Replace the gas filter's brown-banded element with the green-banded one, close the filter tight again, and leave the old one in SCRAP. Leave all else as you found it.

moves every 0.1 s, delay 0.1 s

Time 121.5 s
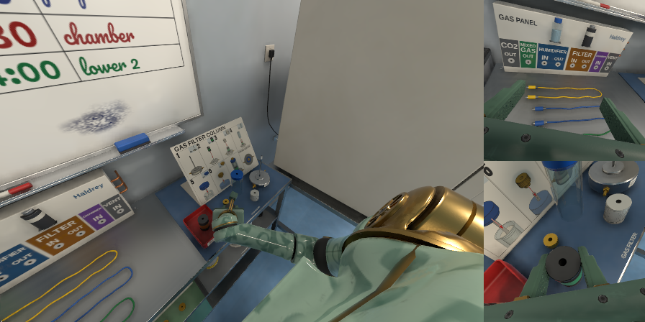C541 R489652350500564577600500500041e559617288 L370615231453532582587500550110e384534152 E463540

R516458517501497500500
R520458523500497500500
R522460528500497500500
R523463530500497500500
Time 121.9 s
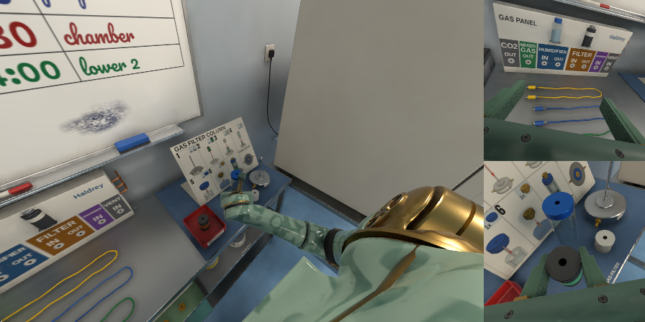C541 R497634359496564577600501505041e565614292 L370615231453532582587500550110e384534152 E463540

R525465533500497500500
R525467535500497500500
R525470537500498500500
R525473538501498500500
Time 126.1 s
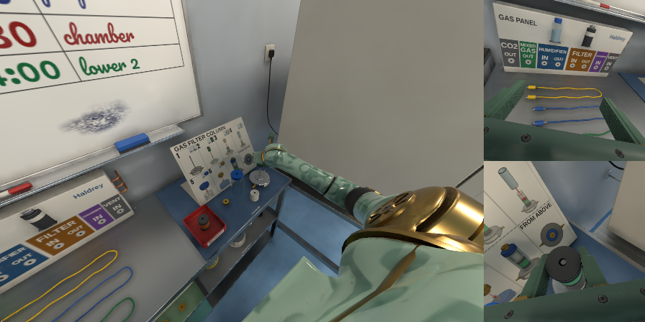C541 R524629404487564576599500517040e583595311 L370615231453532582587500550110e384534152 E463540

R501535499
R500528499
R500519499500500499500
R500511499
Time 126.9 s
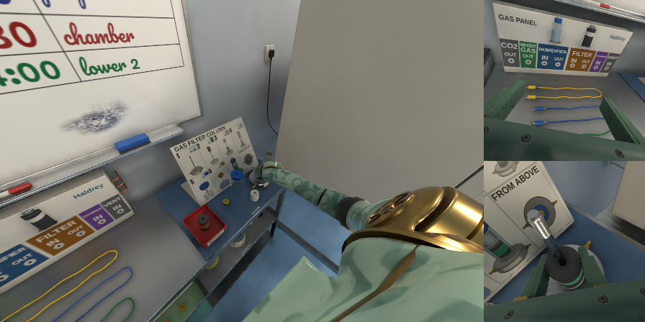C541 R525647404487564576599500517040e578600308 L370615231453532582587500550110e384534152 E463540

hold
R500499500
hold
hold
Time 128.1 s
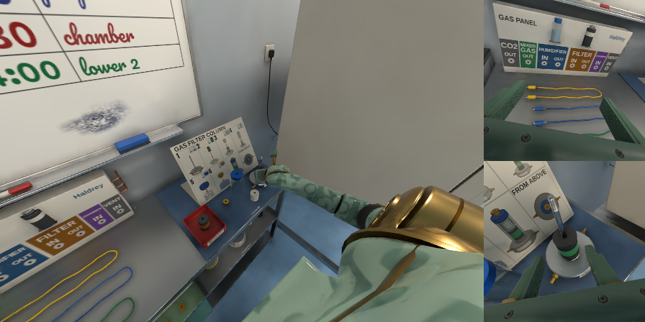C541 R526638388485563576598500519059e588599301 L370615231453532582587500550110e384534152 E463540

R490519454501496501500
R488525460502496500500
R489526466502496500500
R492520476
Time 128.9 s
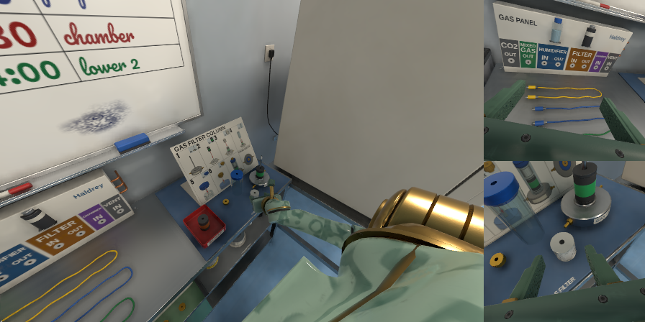C541 R519651363478561576596500528059e592605284 L370615231453532582587500550110e384534152 E463540

hold
R498503505
R495508511
R493515519
R493519524
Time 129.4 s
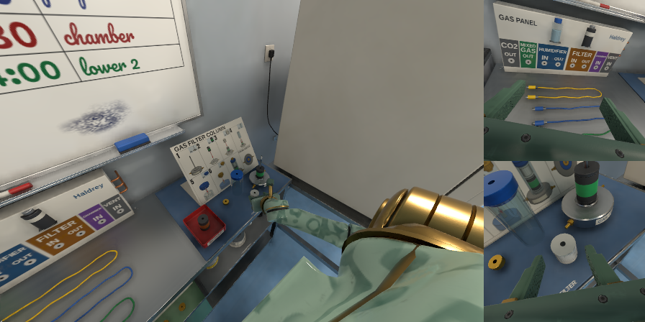C541 R518653366478561576596500528059e590606286 L370615231453532582587500550110e384534152 E463540

R494516521
R496510514
R498505506
hold
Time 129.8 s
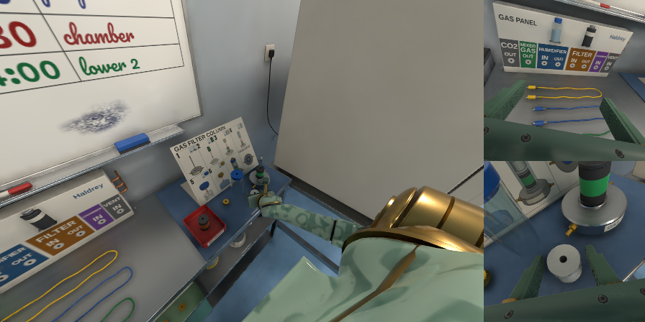C541 R516660375478561576596500528059e584607291 L370615231453532582587500550110e384534152 E463540

hold
R500500500500500500477
hold
hold
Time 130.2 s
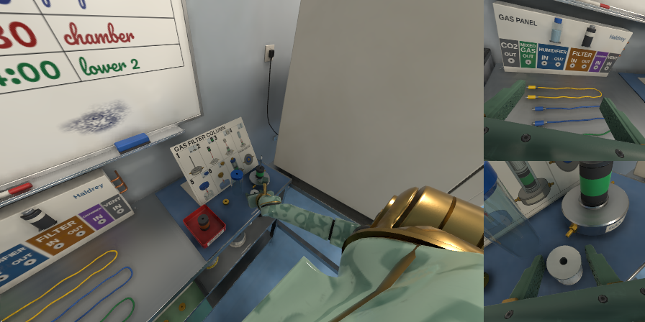C541 R515660375478561576596500528054e583608291 L370615231453532582587500550110e384534152 E463540

hold
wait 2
R501493499
R501484500e505498499
R502472501500501500500
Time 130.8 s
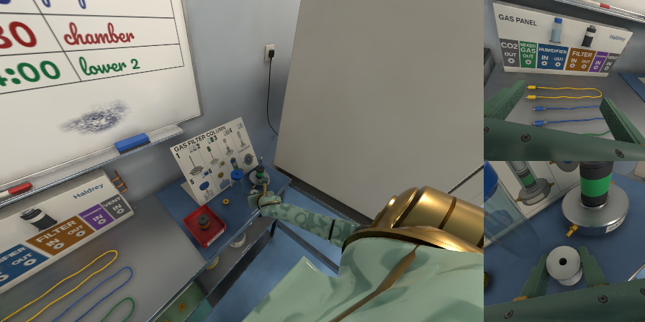C541 R516659375478561576596500528041e584607291 L370615231453532582587500550110e384534152 E463540

R502461503500502500500
R504452506500503500500
R506448510500503500500
R508448515500503500500
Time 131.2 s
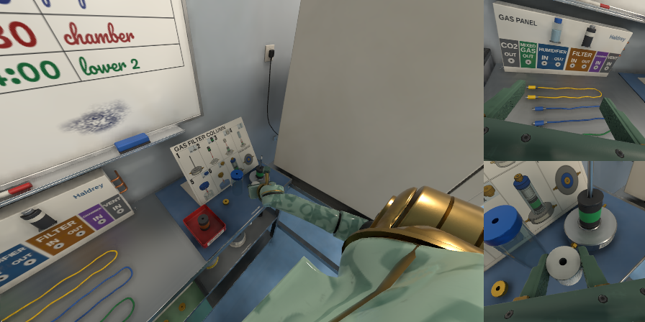C541 R517643376480561577597500525041e587604294 L370614231453532582587500550110e384534152 E463540

R509450520500503500500
R509454525500503500500e500486521
R510457531500503500500e497486522
R510465537500503500500e494485524
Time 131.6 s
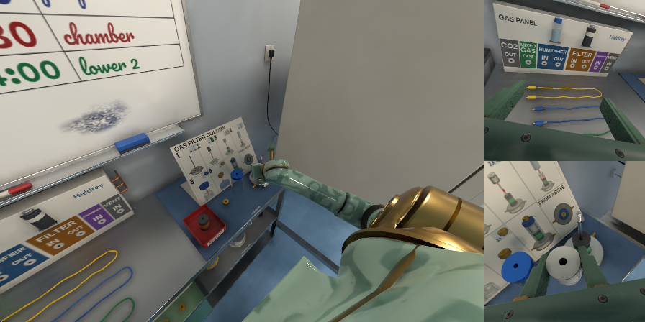C541 R520622384483561577598500521041e589598302 L370614231453532582587500550110e384534152 E463540

R509476541e491487523
R507490535501502500500
R504501525
R502508513
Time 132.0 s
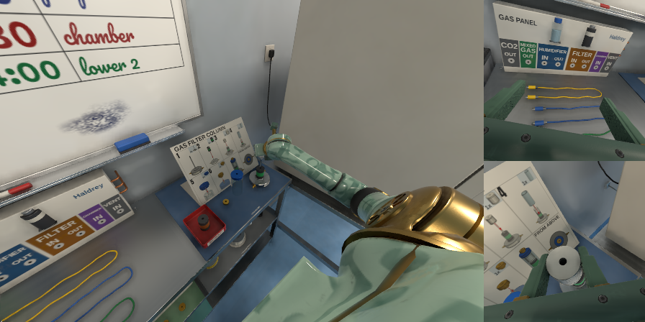C541 R524612400486561578598500518041e586593311 L370615231453532582587500550110e384534152 E463540

R501511503
R500508499
hold
hold
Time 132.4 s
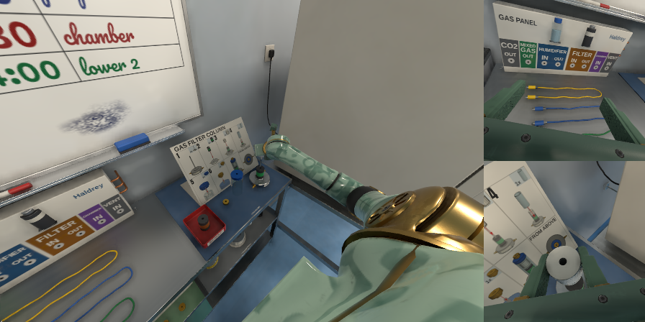C541 R525615404486561578598500517041e584593312 L370615231453532582587500550110e384534152 E463540

hold
R500501500
R500502500499501500500
R500503500
R500505500
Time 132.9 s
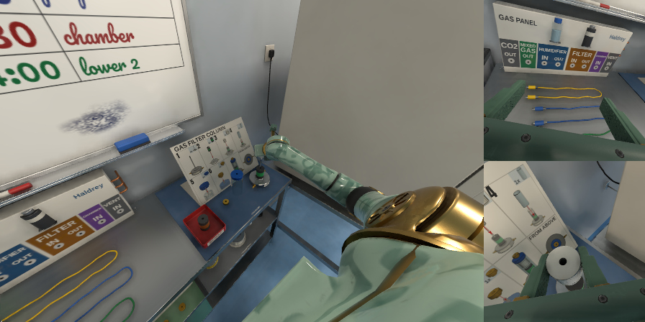C541 R525616404487561578599500517041e584593312 L370615231453532582587500550110e384534152 E463540

R500505500
R500505500
R500505500
R500505500
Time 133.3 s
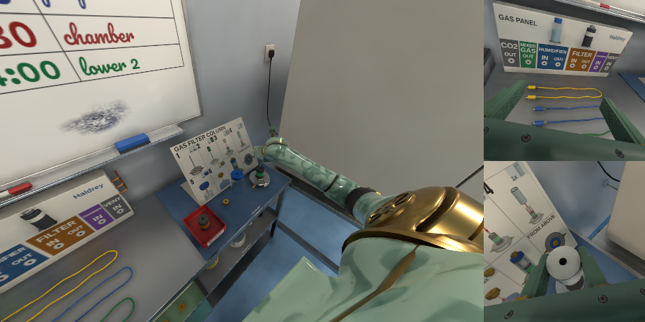C541 R525618404487561578599500516041e583594312 L370615231453532582587500550110e384534152 E463540

R501505499
R501505499
R500505500
R500505500
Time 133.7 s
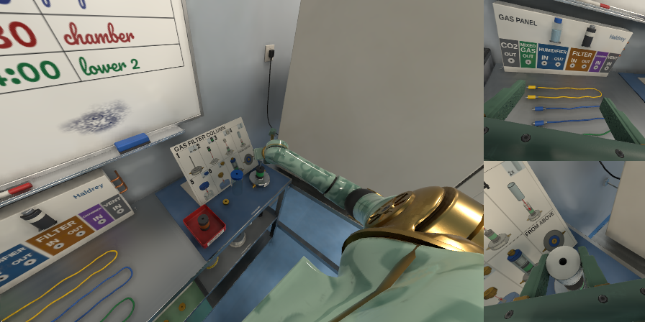C541 R525621404487561578599500516041e583595311 L370615231453532582587500550110e384534152 E463540

R500504500
hold
hold
hold
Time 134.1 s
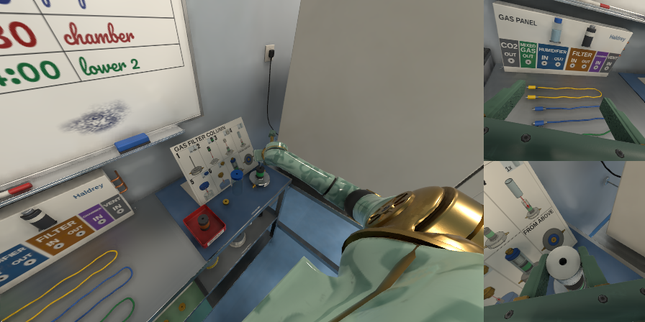C541 R525622404487561578599500516041e583595311 L370615231453532582587500550110e384534152 E463540

R500504499
R500510499
R500519500
R500525500
R501523500e495509493
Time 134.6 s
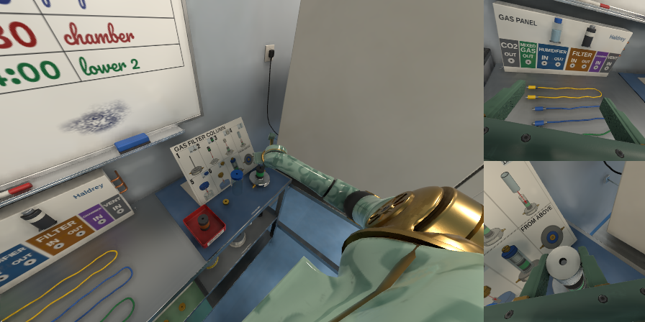C541 R524627404487562578599500516041e582596310 L370615231453532582587500550110e384534152 E463540

R501518500
R500513499501500500500
R500508499
R500504499
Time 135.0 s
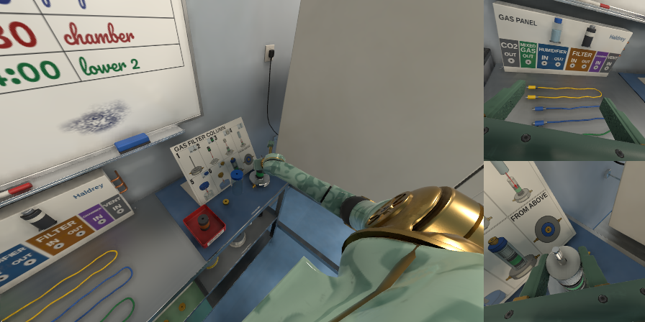C541 R525635404487561578599500516041e581599308 L370615231453532582587500550110e384534152 E463540

hold
hold
R500502500499500500519
hold
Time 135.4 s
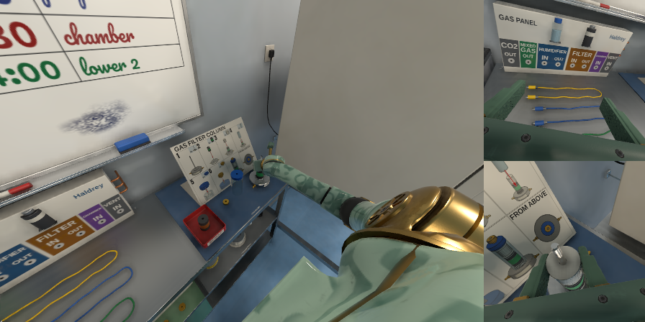C541 R525636404487561578599500516046e580599308 L370615231453532582587500550110e384534152 E463540

hold
hold
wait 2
R502495495
R503490488500499500522
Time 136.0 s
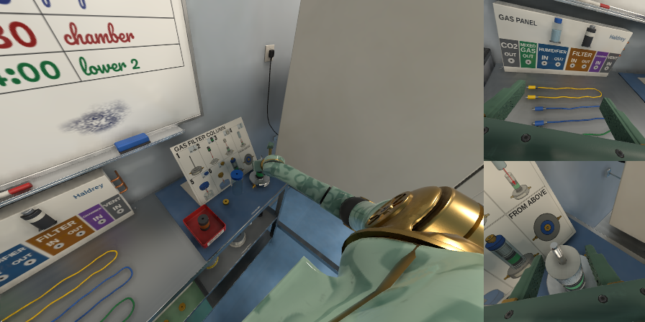C541 R525637404487561578599500516060e580599308 L370615231453532582587500550110e384534152 E463540

R504483477
R503477468501498500500
R494479460501494500500
R484485455500491500500e516499485
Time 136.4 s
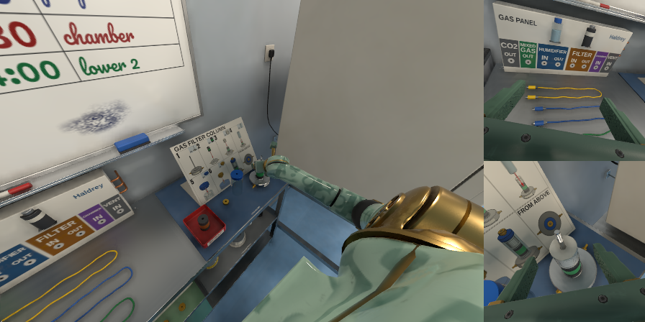C541 R526630395485561578598500518082e588598304 L370615231453532582587500550110e384534152 E463540

R474493455500491500500e505506485
R467502458500491500500e496511487
R465507464500491500500e490513490
R466509469500491500500e488514492
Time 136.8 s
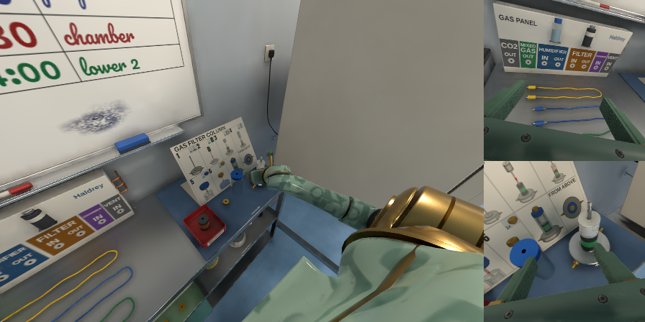C541 R515627376475561576595500531082e591600297 L370615231453532582587500550110e384534152 E463540

R475508478500494500500
R484506486500496501500
R492503494
hold
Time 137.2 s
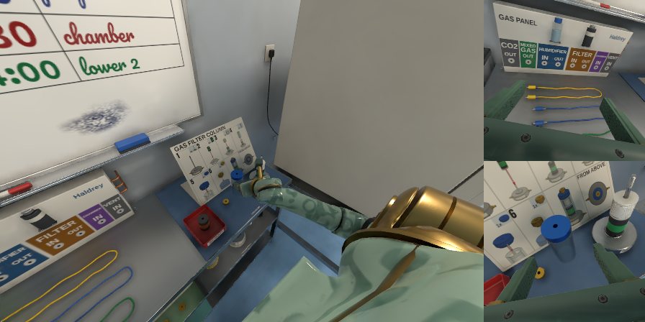C541 R504630366468560573592500540082e587604295 L370614231453532582587500550110e384534152 E463540

hold
hold
hold
R499502503
R496506507
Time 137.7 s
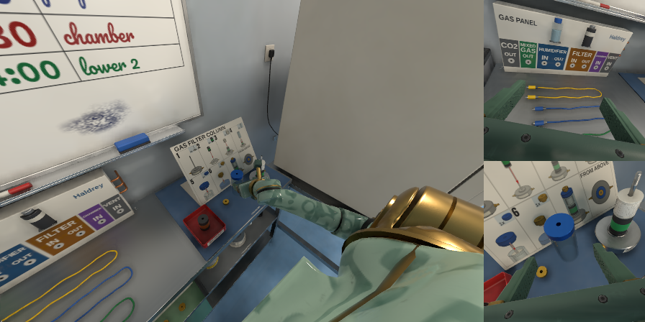C541 R503630366467560573591500541082e586604294 L370614231453532582587500550110e384534152 E463540

R492512514499500499500
R488518520
R486522526
R486524528
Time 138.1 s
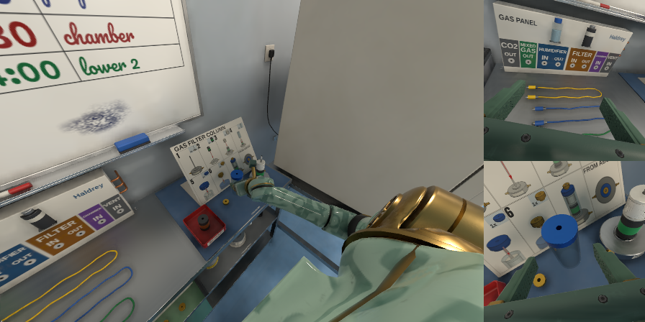C541 R499637373468561572591500540082e582605298 L370614231453532582587500550110e384534152 E463540

R488522526
R490518521
R493512515
R495507509
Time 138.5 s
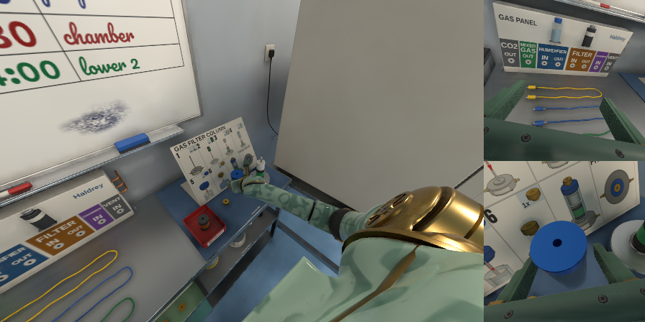C541 R495646384468561572591500540082e573606303 L370614231453532582587500550110e384534152 E463540

R498503504
hold
hold
R501500500500500500470
hold
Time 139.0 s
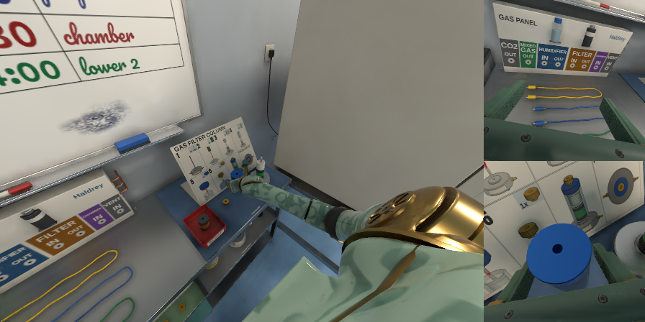C541 R494647385468561572591500540082e570606304 L370614231453532582587500550110e384534152 E463540

hold
hold
hold
hold
R500493499
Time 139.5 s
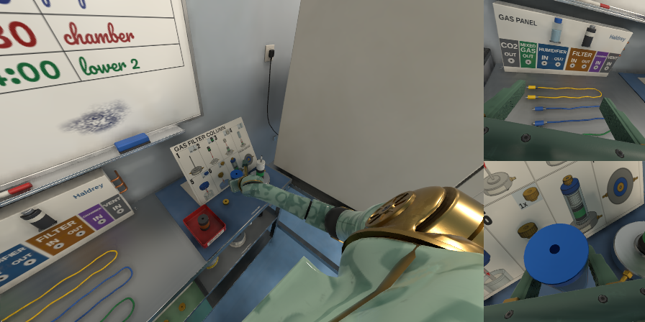C541 R494647385468561573591500540057e570606304 L370614231453532582587500550110e384534152 E463540

R500485500e501499500
R502472502500502500500
R504460502500504500500
R508452505500506500500
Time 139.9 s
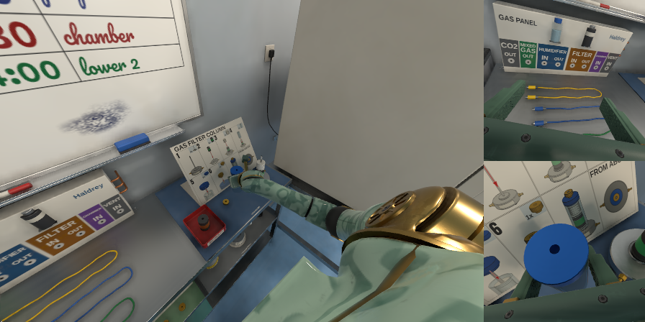C541 R494639385469561573592500539057e571606305 L370615231453532582587500550110e384534152 E463540

R513448508500506500500
R518450512500506500500e502491511
R523453515500506500500
R528456518500507500500
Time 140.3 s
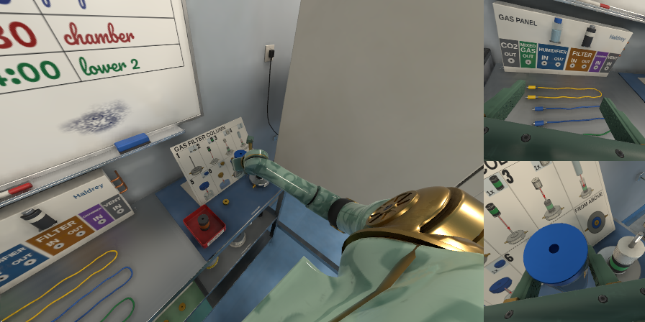C541 R501618389476562575595500531057e572602309 L370615231453532582587500550110e384534152 E463540

R533461521500507500500
R537467523501506500500
R538475524501506500500e515485507
R534488521500505500500e512490503
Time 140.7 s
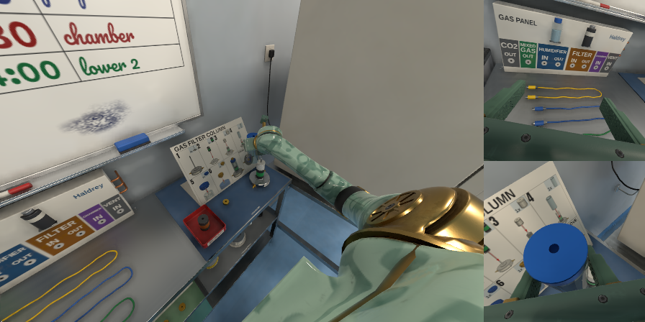C541 R515603398483561577598500522057e577595314 L370615231453532582587500550110e384534152 E463540

R526499516500504500500
R515511508
R505519502
R501519500
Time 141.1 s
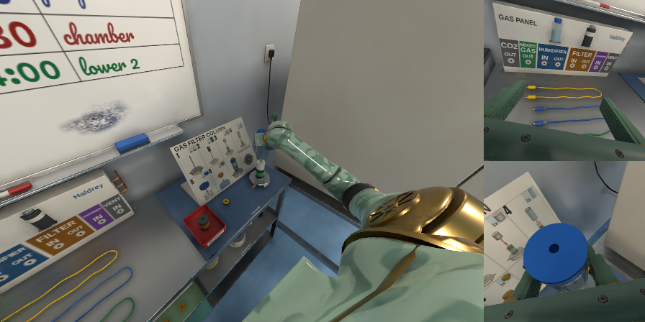C541 R524604404486561578599500517057e582592314 L370615231453532582587500550110e384534152 E463540

R500514499
R500508499
hold
hold
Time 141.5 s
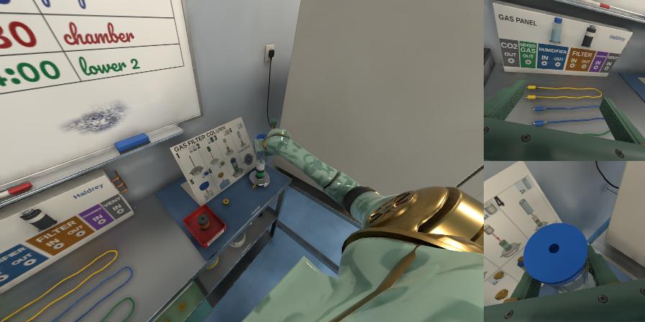C541 R525610404487561578599500517057e582594312 L370615231453532582587500550110e384534152 E463540

hold
R500504499
R501511499
R501519499
R500525499500501500500e496510492
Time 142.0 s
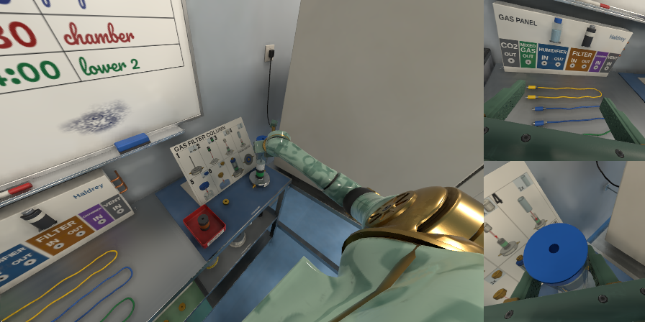C541 R525613404486561578599500517057e583594312 L370615231453532582587500550110e384534152 E463540

R500530499e495512491
R501533499e496510491
R501527500
R500519499
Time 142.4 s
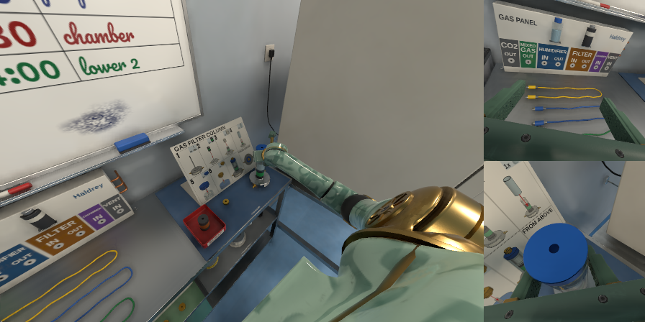C541 R525625404487561578599500516057e581598308 L370614231453532582587500550110e384534152 E463540

R500514499
R500510499
R500504499
hold
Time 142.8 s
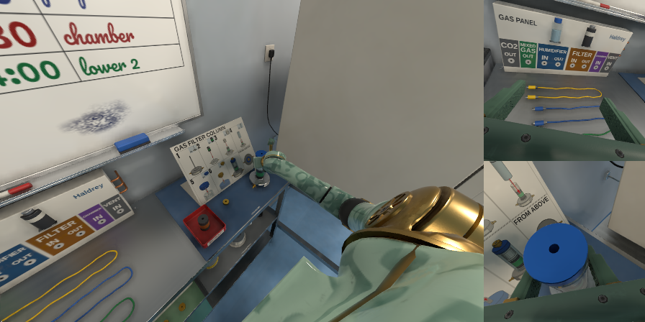C541 R525633404487561578599500516057e580600307 L370615231453532582587500550110e384534152 E463540

hold
R500499500
R501501500
R501502500501499500500
R501503500
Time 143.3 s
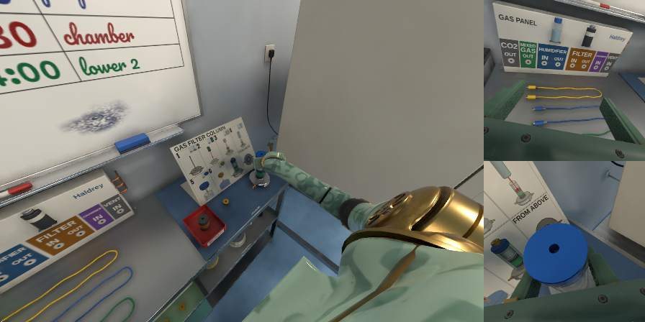C541 R525633404487561578599500516057e580600307 L370615231453532582587500550110e384534152 E463540

R500503500
R500504500
R500504500
R500504499
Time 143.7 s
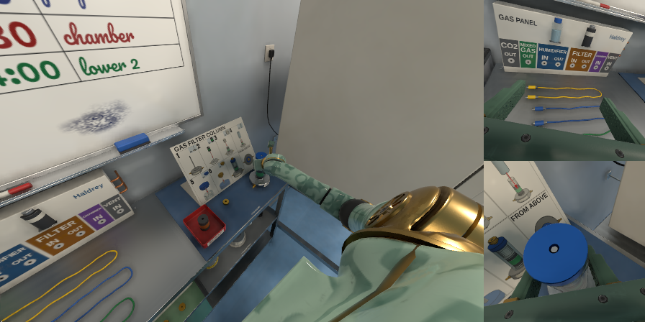C541 R525635404487561578599500517057e580600307 L370615231453532582587500550110e384534152 E463540

R499504499
R499504500
R500504500
R500504499
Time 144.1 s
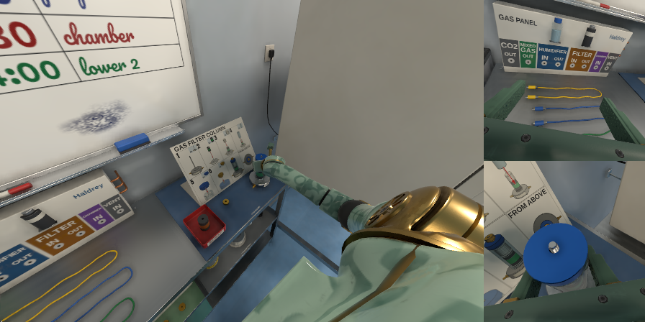C541 R525637404487561578599500517057e579601306 L370615231453532582587500550110e384534152 E463540

R500504499
R500505499
R500499500
hold
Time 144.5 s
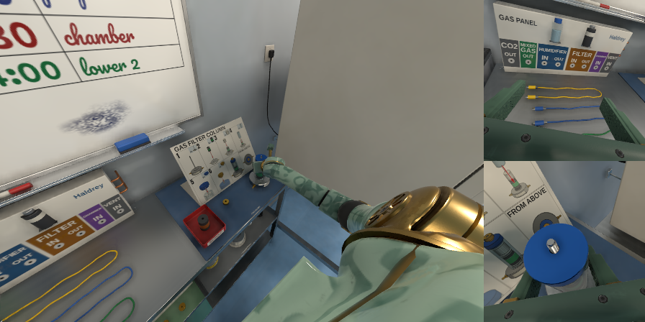C541 R525638405486560579599500517057e579601307 L370615231453532582587500550110e384534153 E463540

hold
hold
hold
hold
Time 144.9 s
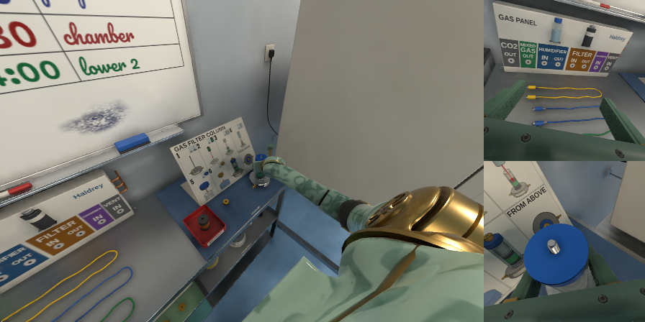C541 R525638404487561578599500517057e579601306 L370615231453532582587500550110e384534152 E463540

R500500499
R500501499
hold
R500501500
R500501500
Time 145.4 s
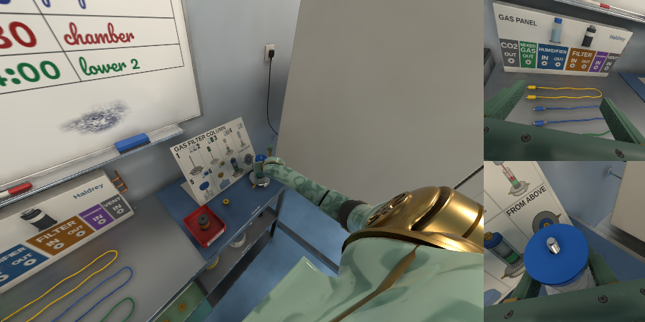C541 R525639404487561578599500517057e579601306 L370615231453532582587500550110e384534152 E463540

R500501499
R500501499
R500501500
R500501500
